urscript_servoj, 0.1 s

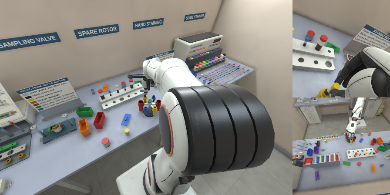R joints 25 -10 126 -13 31 1, 518 -204 176, 1 0 -100, 86 -50 1, 17, tips 31 52 178, 31 85 177, 6 95 178, -14 57 94, -31 55 84. Torso joints 433. Base. Head -32 45. Camera 10 113 702, 60 -37 -70, -52 -85 0
servoj([0.4435, -0.1771, 2.1957, -0.2341, 0.5441, 0.0178])
rq_move(223)
set_thumb([0.031, 0.052, 0.178])
set_index([0.031, 0.085, 0.177])
set_middle([0.006, 0.095, 0.178])
set_ring([-0.014, 0.057, 0.094])
set_little([-0.031, 0.055, 0.084])
set_torso([0.433])
set_base([0.000, 0.000, 0.0000])
set_head([-0.5511, 0.7811])

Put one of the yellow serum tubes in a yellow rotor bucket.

servoj([0.4424, -0.1533, 2.2308, -0.2322, 0.4714, 0.0563])
rq_move(250)
set_thumb([0.032, 0.062, 0.175])
set_index([0.031, 0.077, 0.174])
set_little([-0.030, 0.056, 0.084])
set_base([0.000, 0.000, -0.0004])
